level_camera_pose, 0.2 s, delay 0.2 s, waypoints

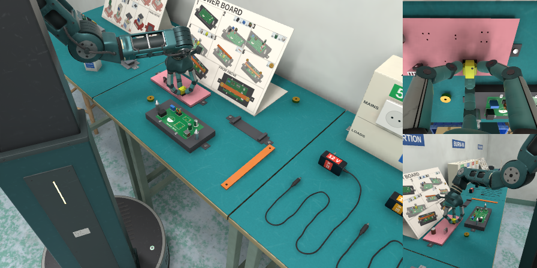R -85 719 946, 0 100 0, 24 0 -97, 23, tips 0 -23 153, 19 11 153, -12 7 153. Base. Camera 754, -1 71 71, 100 2 0
R479680486500600500524500403023t500500500i500500500m500500500 B500500500

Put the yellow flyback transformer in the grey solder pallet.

R479680486500600501523501403005t500511496i487492494m510495494
